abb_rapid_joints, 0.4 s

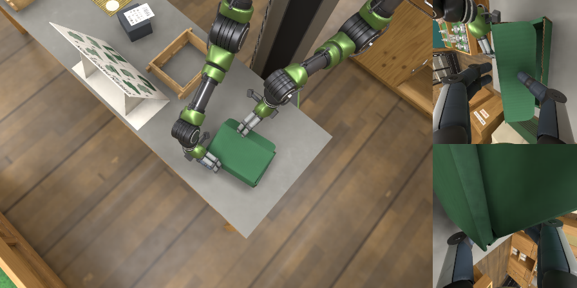R joints 20 21 47 11 -63 -89, 591 -276 42, 38 67 -64, 24 60 77, 30, tips 0 -24 145, 12 23 146, -12 23 146. L joints -47 12 87 0 -97 5, 470 -176 186, 50 -44 -74, -56 49 -67, 43, tips 0 30 145, 12 -30 147, -12 -30 146. Torso joints 801. Base. Camera 831 -288 1167, -29 1 -96, -12 99 5
T_ROB_R: MoveAbsJ [20.0,20.7,47.0,10.8,-63.0,-88.7], vmax, fine, tool0;
T_ROB_R: g_MoveTo 29.9;
T_ROB_R: Set_thumb [0.0,-24.2,145.2];
T_ROB_R: Set_index [11.5,22.9,146.4];
T_ROB_R: Set_middle [-11.5,22.7,146.4];
T_ROB_L: MoveAbsJ [-46.5,11.9,87.2,-0.3,-97.1,5.3], vmax, fine, tool0;
T_ROB_L: g_MoveTo 42.8;
T_ROB_L: Set_thumb [0.0,30.3,145.1];
T_ROB_L: Set_index [11.5,-29.5,146.8];
T_ROB_L: Set_middle [-11.5,-29.6,146.4];
Set_torso [800.8];
Set_base [0.0,0.0,0.0];

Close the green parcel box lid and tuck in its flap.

T_ROB_R: g_MoveTo 30.2;
T_ROB_R: Set_index [11.5,22.4,146.3];
T_ROB_R: Set_middle [-11.5,22.8,146.4];
T_ROB_L: MoveAbsJ [-46.3,12.2,85.4,-0.3,-95.5,5.1], vmax, fine, tool0;
T_ROB_L: g_MoveTo 44.2;
T_ROB_L: Set_thumb [0.0,31.0,145.1];
T_ROB_L: Set_index [11.5,-29.5,146.7];
T_ROB_L: Set_middle [-11.5,-29.7,146.7];
Set_base [0.1,0.0,0.0];
